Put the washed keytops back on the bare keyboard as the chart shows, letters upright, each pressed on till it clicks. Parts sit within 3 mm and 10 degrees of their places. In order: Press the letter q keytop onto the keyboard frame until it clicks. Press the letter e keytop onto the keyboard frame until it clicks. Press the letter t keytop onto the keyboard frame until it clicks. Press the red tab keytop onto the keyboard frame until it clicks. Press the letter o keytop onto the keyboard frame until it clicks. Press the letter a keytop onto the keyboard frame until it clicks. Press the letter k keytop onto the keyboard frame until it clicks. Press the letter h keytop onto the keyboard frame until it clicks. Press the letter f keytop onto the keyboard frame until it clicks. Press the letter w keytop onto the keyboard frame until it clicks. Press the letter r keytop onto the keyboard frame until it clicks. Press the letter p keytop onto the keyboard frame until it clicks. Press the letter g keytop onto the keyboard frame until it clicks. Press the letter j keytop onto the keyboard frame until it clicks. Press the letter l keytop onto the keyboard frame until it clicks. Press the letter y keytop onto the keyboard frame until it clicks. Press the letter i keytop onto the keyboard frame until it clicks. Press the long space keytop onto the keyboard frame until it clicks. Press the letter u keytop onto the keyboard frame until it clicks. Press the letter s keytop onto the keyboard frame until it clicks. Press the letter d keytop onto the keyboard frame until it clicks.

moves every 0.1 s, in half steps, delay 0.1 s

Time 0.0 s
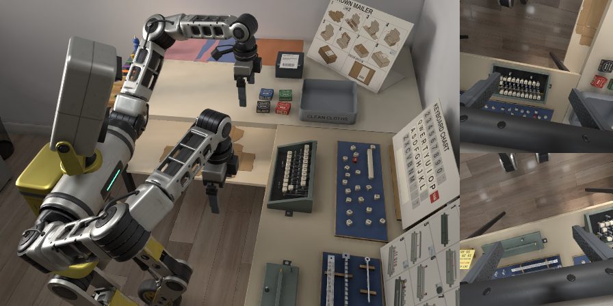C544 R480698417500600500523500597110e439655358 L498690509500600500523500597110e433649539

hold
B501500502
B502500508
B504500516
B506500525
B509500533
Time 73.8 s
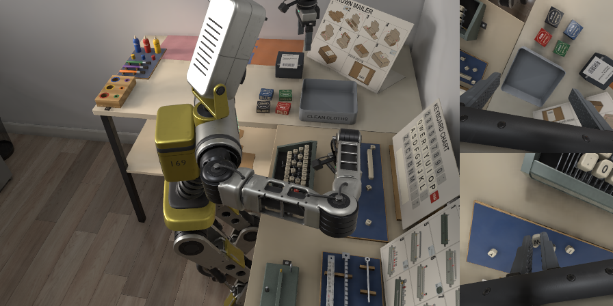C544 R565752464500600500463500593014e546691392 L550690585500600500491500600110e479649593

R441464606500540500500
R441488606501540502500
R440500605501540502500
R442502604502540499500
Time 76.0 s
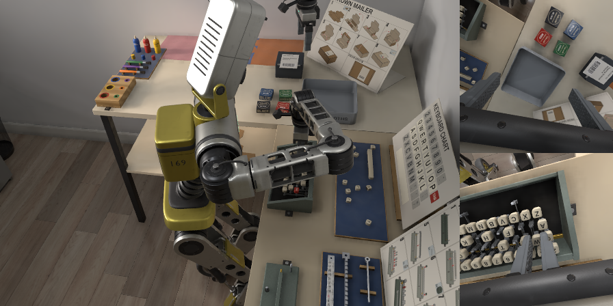C544 R541752507500600500519500598014e552688437 L550690585500600500491500600110e479649593

hold
hold
hold
R500498500
R500490500e498488501
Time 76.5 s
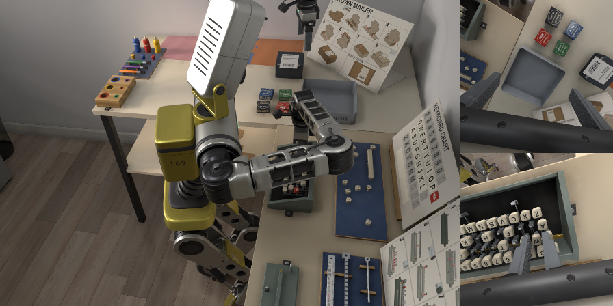C544 R541752507500600500519500598019e552688437 L550690585500600500491500600110e479649593

Re499488498
R498494501
hold
R500498500500500500481
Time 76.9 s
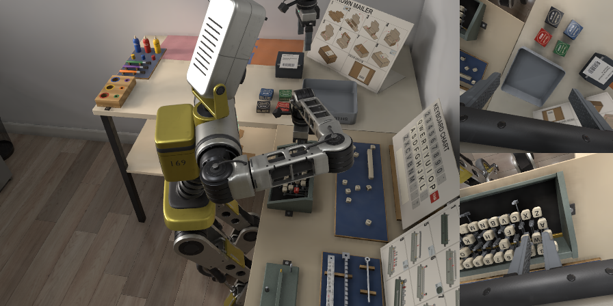C544 R541751507500600500519500598019e552686437 L550690585500600500491500600110e479649593

hold
hold
hold
R500510500
R500526500
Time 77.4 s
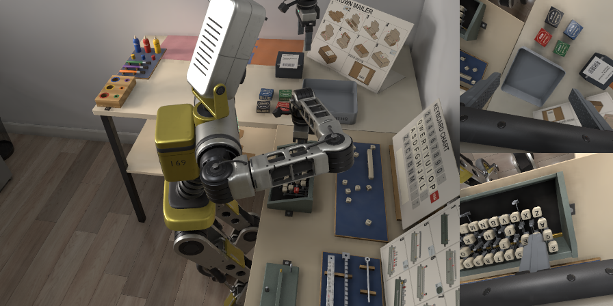C544 R541750507500600500519500598000e552686437 L550690585500600500491500600110e479649593

R500528500
R500522500
hold
hold
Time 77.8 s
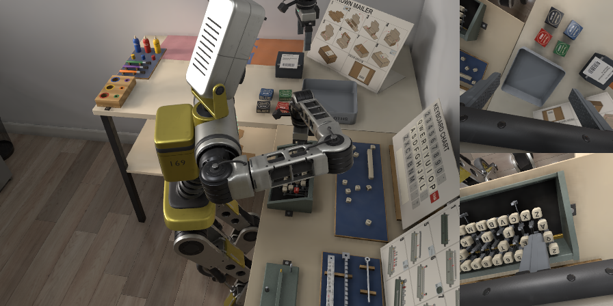C544 R541752507501600500519500598000e552687437 L549690585500600500491500600110e479649593

hold
hold
R500498500
R503478498499500503520
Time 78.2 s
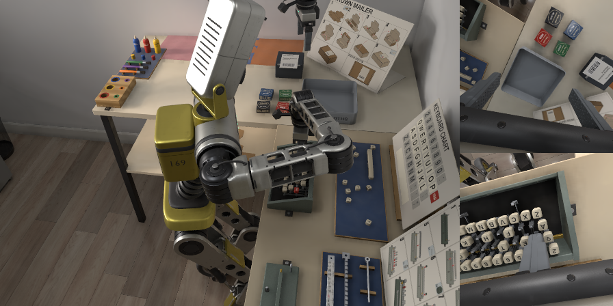C544 R541752507501600500519500598000e552687437 L549690585500600500491500600110e479649593

R516470492501496502500
R533478481500492500500
R554490466500488500500
R574498456500484500500
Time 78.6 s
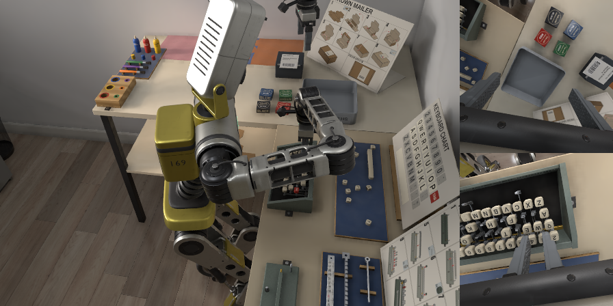C544 R545748504500600500515500599020e552685434 L550690585500600500491500600110e479649593

R587500447500480500500
R594504442500478500500
R598516442500478500500
R598532442500478500500
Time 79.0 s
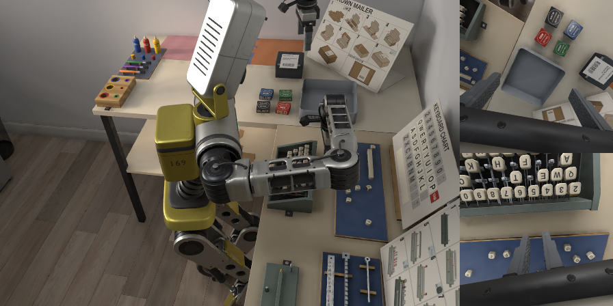C544 R564748493500600500500500600020e553687423 L550690585500600500491500600110e479649593

R598544442499476498500
R596550441499476498500
R586544448500480500500
R572532457502484499500
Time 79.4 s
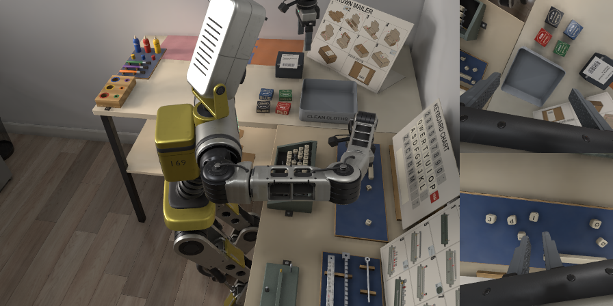C544 R585757481499600500483500599020e553693417 L550690585500600500491500600110e479649593

R551516471501488497500
R531506482499492498500
R514500493
R503500498
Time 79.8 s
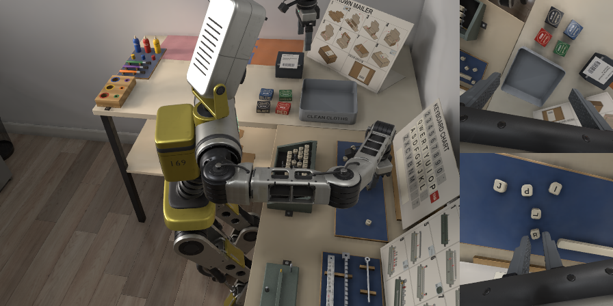C544 R594760475500600500476500597020e553696416 L550690585500600500491500600110e479649593

hold
hold
R500514500
R501526502
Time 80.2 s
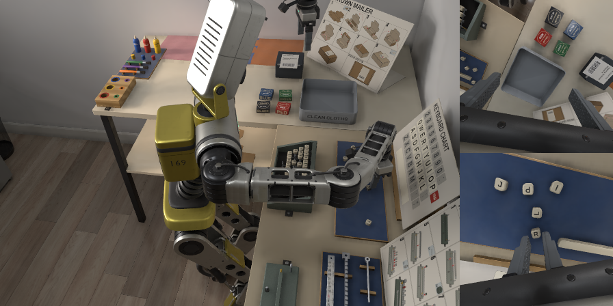C544 R594760475500600500476500597020e553696416 L550690585500600500491500600110e479649593

R501522502
R500508500500500500480
hold
hold
